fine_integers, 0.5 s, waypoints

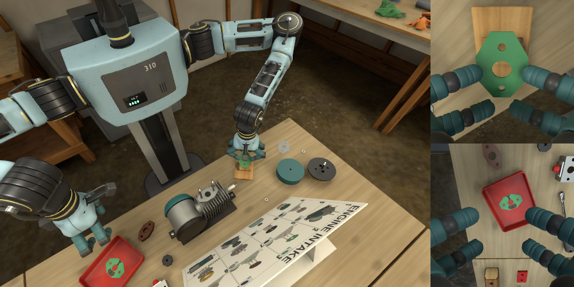R 410 -264 217, 0 0 -100, 100 0 0, 39, tips 19 -28 112, 19 28 112, -19 28 112, -19 -27 112. L 369 208 55, 0 0 -100, -67 -74 0, 32, tips 19 23 109, 19 -24 110, -19 -15 106, -19 15 106. Base. Camera 706 -87 723, -54 28 -79, 54 84 -7
41027,-26450,21745,22197,22200,57,3896,1855,-2760,11212,1857,2756,11183,-1857,2763,11191,-1857,-2724,11181,36922,20758,5541,29317,-11263,-18,3153,1850,2342,10919,1857,-2431,10986,-1857,-1463,10557,-1857,1466,10560,0,0,0

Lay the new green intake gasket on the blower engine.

41033,-26487,21728,22199,22199,54,3945,1854,-2775,11217,1857,2815,11214,-1857,2745,11182,-1857,-2747,11190,41822,9189,19123,25425,-18536,-77,1653,1847,1670,10616,1857,-1411,10461,-1857,-1509,10580,-1857,1513,10583,5,-3,0
